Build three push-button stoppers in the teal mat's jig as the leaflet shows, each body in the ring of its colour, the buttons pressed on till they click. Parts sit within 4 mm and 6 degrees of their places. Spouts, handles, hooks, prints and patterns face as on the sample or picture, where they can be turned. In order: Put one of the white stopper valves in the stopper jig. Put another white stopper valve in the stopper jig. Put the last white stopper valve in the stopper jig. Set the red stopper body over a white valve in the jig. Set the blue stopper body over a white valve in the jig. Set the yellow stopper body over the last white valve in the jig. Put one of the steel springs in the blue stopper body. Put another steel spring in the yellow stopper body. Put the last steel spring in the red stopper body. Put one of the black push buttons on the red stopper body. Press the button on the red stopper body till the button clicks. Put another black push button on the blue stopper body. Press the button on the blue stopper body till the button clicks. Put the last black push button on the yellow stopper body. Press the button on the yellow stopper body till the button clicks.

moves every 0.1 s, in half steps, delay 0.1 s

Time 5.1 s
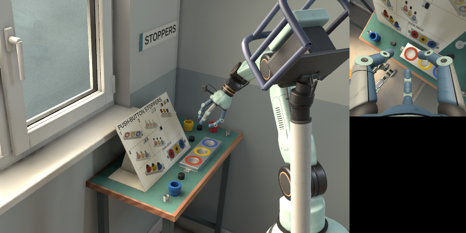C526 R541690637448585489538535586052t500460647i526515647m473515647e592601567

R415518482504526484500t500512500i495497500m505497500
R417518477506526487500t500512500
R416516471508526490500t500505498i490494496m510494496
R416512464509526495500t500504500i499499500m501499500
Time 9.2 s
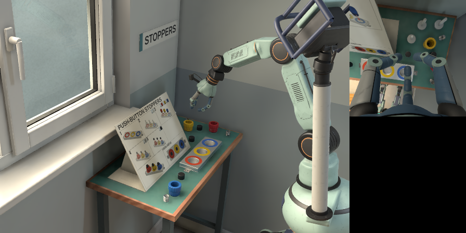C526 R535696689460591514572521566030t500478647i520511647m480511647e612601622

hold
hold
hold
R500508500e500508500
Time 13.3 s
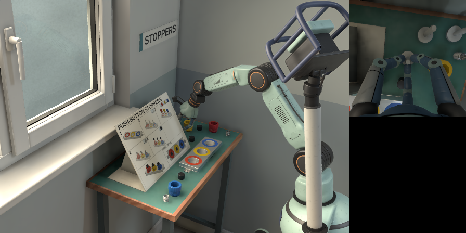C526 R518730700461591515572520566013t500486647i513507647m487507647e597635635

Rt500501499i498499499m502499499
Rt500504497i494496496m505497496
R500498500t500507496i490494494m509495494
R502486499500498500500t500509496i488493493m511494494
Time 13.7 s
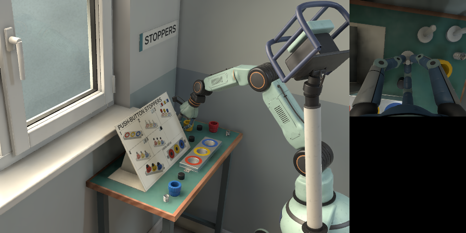C526 R518730700461591515572520566010t500487646i512507647m489506646e597635635

R507474496
R526466485503494501500m509495495
R547468473505492504500
R566472459508492505500
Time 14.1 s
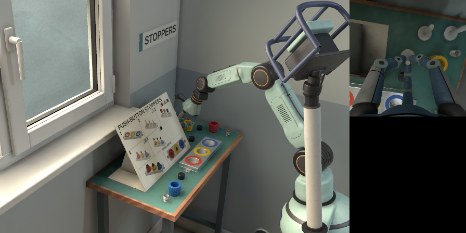C526 R521724698459590515570520569009t500488646i511507647m490506646e600632632

R575480446509490504500
R568486430509488504500
R554488417508488502500
R533486406505488501500
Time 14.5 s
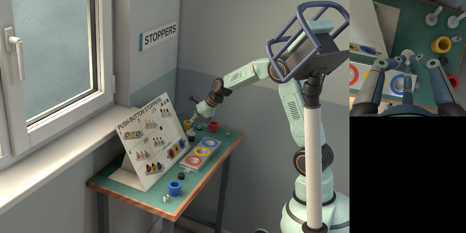C526 R536720684455587518564517575009t500488646i511507647m490506646e612620620

R516486400502488499500
R502488401499488494500
R493488402495486491500
R488490400492486486500t500508496i490492493
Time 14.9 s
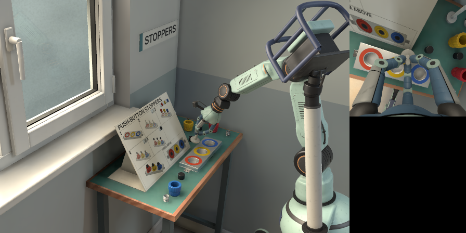C526 R538717662455588516557515581009t500488646i511507647m490506646e622613608

R484494402489486481500
R486504413489488477500
R487516426489488477500
R489522451492490482500
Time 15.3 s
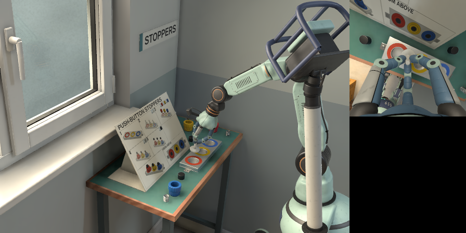C526 R536717641467594505550513585009t500488646i511506646m490506646e623612605

R495524475493494488500
R497520490
R499512498
hold
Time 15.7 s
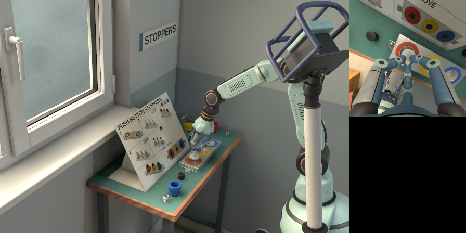C526 R534722636474597500548513587009t500488646i511506646m490506646e618614607

hold
R500500500
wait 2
R499502498498500501500
R499504498498500504500
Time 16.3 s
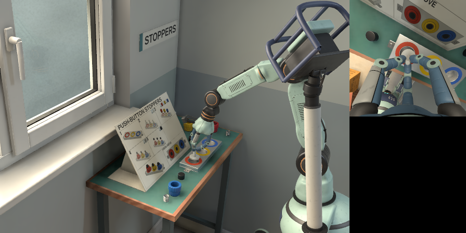C526 R535722636474597500548513587009t500488646i511506646m490506646e618614607

R499504498496500505500
R499504498496500505500
R497510499
R500518500
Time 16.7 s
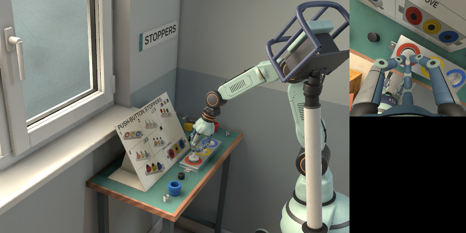C526 R534724636471596497548517586009t500488646i511506646m490506646e617614607

R500522500
R500522500
R500518500
R500514500t500507497i493494496m506496497
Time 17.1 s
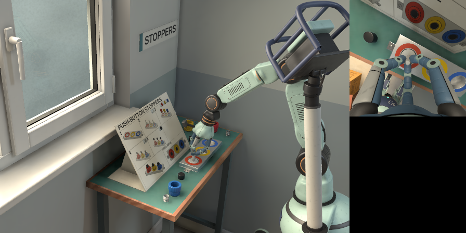C526 R534728636471596497548517586009t500488646i511506646m490506646e616615608

Rt500502499i497498499m502499499
Rt500499500i501501500m499501500
Rt500497500i503502500m497502500
Rt500495500i504502500m496502500
Rt500493500i505503500m494503500
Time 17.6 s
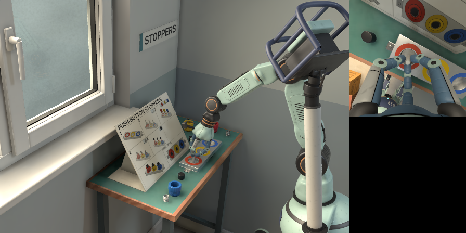C526 R534729636471596497548517586013t500486647i513507647m488507646e615615609

Rt500495500
Rt500498500
hold
hold
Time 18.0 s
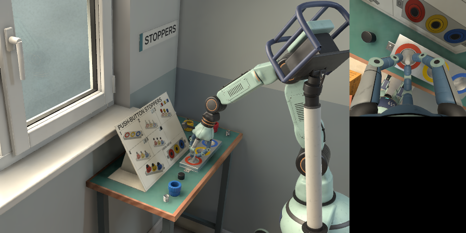C526 R534729636471596497548517586024t500480647i518510647m483510646e615615609

R503486501501500502500
R505470504502500503500
R504466523508498509500
R500468547514494512500t500497500i502501500m498502500
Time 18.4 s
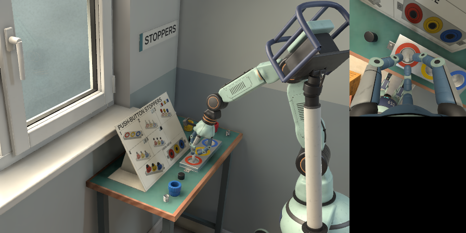C526 R535725637469595499547517587025t500480647i518510647m483510646e617614608

R496476572520494514500
R491484591524494516500
R491492598524492514500
R489496604524492509500
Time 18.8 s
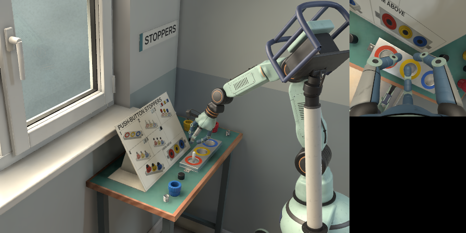C526 R534720654458590511541508591029t500477647i519511647m481511646e620613608

R487498605522494506500
R488498602519494501500
R485498601516494495500
R483498601515492494500
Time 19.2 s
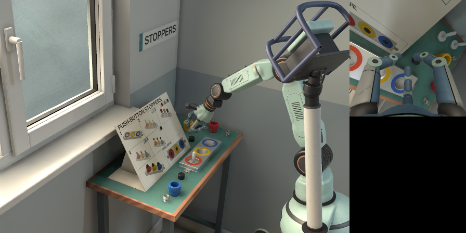C526 R531719677456587522536495593030t500477647i520511647m481512646e615617614

R477498599511492491500
R471498601510492489500
R457498593510492489500
R444498582509492492500
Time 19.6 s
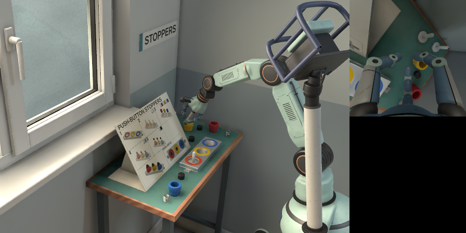C526 R526719700461588526529485595030t500477647i520511647m481512646e606624625

R434502565509494492500
R432506547509494495500
R447512529508494498500
R467516519506496499500
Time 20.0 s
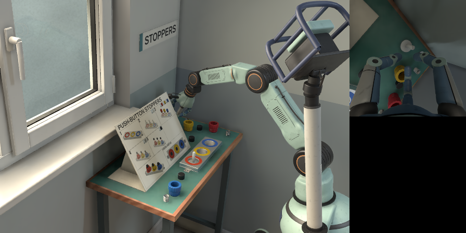C526 R512720713464589528522479595030t500477647i520511647m481512646e596638636

R483512510
R493510504
hold
hold
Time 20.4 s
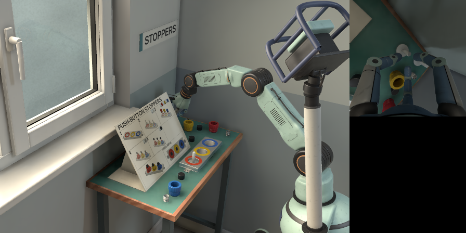C526 R509723715465589530521477595030t500477647i520511647m481512646e592643639

hold
R494512501501500502500
R487524505
R484532509
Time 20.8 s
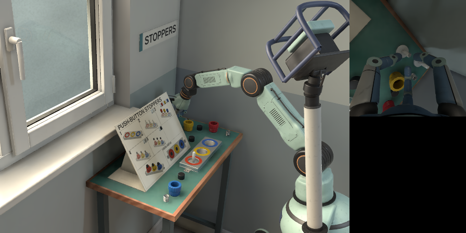C526 R508724715464588530521476595030t500477647i520511647m481512646e592643639

R485532511t500505500i496498500m503498500
R490524506
R495512503t500505500i495497500
Rt500505500i495497500m503498500
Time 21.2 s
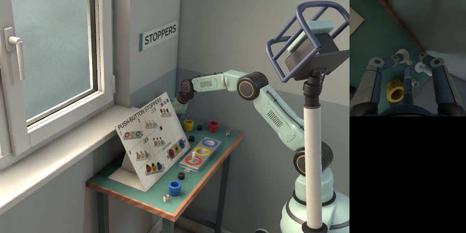C526 R506730717464588530521476595023t500481647i517510647m483510646e589648641

Rt500505500i495497500m503498500
Rt500505500i495497500m503498501
Rt500505500i495497500m503498500
Rt500505500i495497500m504498500
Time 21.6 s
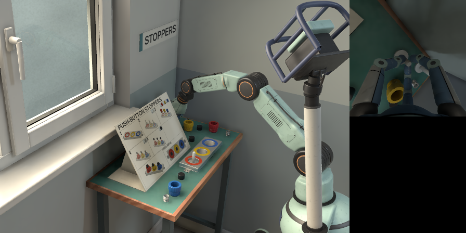C526 R505730717464588530521476595013t500487647i512507647m486508647e589648641

Rt500501499i497498498m502499499
R500498500t500504497i493496495m506496496
R498484501t500507496i489494493m510493494
R500468500499500498500t500509496m511493494
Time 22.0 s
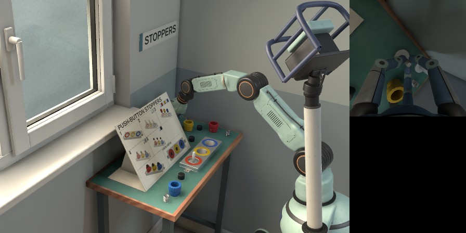C526 R505730717464588530521476595010t500488646i509505646m487508646e589648641

R512450493498498497500t500508496
R529442486498496497500
R550452471498496497500
R571470456497494495500m511493494
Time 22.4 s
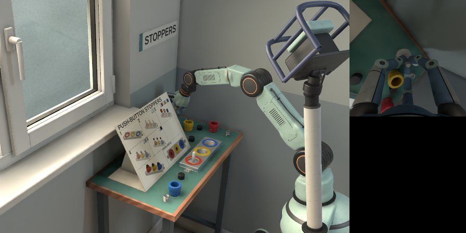C526 R510719715465589529519477595008t500489646i509505646m487508646e592643639

R579486442497494495500
R578498431497494495500
R568502418496494493500
R558502410496494493500
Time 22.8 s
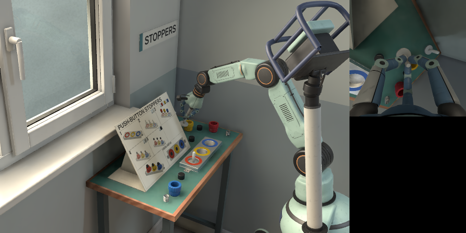C526 R526717701467591526514478596008t500489646i509505646m487508646e603628629

R551502405496492493500
R544504402494492494500
R539504401494494494500
R536506400494494494500
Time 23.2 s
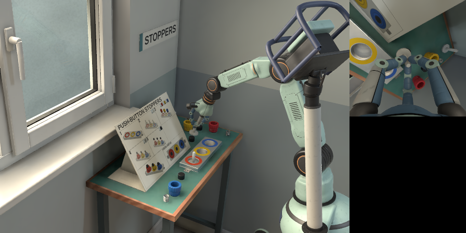C526 R537717679469593521508480598008t500489646i509505646m487508646e613618617

R532508405497494495500
R529512416497494495500
R521516441495496496500
R513518462496496498500
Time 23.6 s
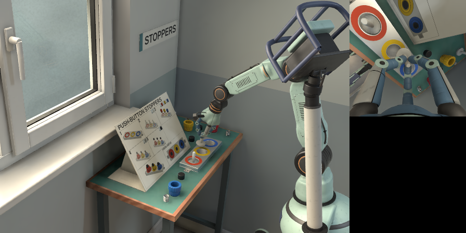C526 R544719659471594518504482598008t500489646i509505646m487508646e621613607

R506516483
R501510495
R500506500i492496496m511492494
hold
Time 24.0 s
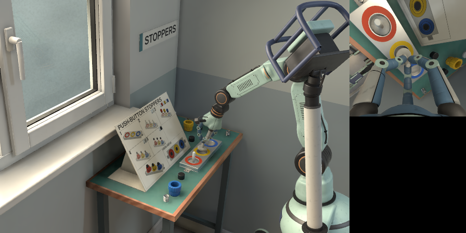C526 R545722656471594517502483599008t500489646i509505646m487508646e622613607

hold
hold
R496502500498500492500
R490506499496500486500
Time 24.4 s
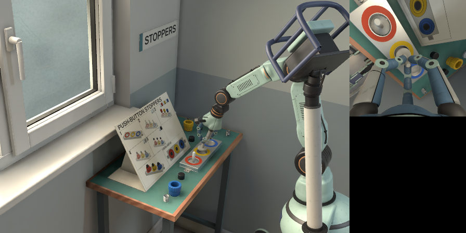C526 R545722656472595517502483599008t500489646i509505646m487507646e622613607

R493514500498500489500
R497518499
R502522499
R500524500
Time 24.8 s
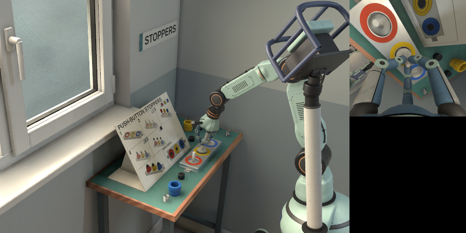C526 R544726656478596515501485599008t500489646i509505646m487507646e618614609

R500518500
R500512500t499506497i494497497m509494495
Rt500502499i498499499m503498499
Rt500499500i501501500m499501500
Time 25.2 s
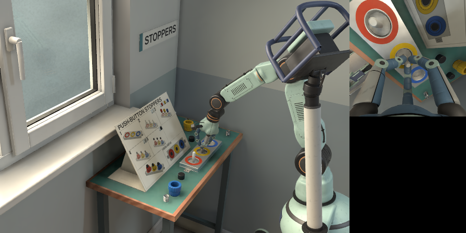C526 R544729656478596515501485599009t500488646i509505646m487508646e616615610

R500500500t500497500i503502500m497502500
Rt500495500i504502500m496502500
Rt500492500i507504500m494503500
Rt500494500m497501500
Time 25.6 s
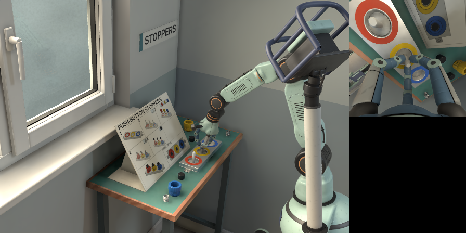C526 R544730656478596515501485599017t500484646i512507646m483509647e616615610

Rm500501500
Rm501499500
hold
hold
R502486499
